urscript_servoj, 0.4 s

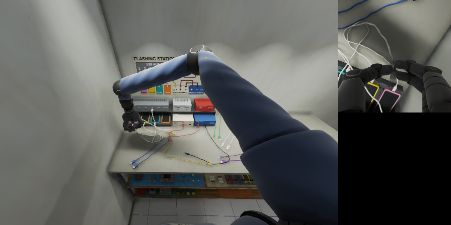R joints 100 2 -114 87 -67 10 72, 755 159 102, 1 0 -100, -23 97 0, 4, tips 0 -16 159, 15 8 160, -15 14 160. Torso joints 754. Base. Camera 142 -15 759, 75 -12 -65, -15 -99 0
servoj([1.7369, 0.0407, -1.9851, 1.5181, -1.1708, 0.1754, 1.2506])
rq_move(248)
set_thumb([0.000, -0.016, 0.159])
set_index([0.015, 0.008, 0.160])
set_middle([-0.015, 0.014, 0.160])
set_torso([0.754])
set_base([0.000, 0.000, 0.0000])

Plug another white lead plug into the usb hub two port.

servoj([1.7625, 0.0155, -1.9833, 1.3041, -1.2255, 0.2676, 1.2981])
rq_move(255)
set_thumb([0.000, -0.009, 0.156])
set_index([0.015, 0.004, 0.158])
set_middle([-0.015, 0.007, 0.157])
set_torso([0.753])
set_base([0.000, 0.000, -0.0001])
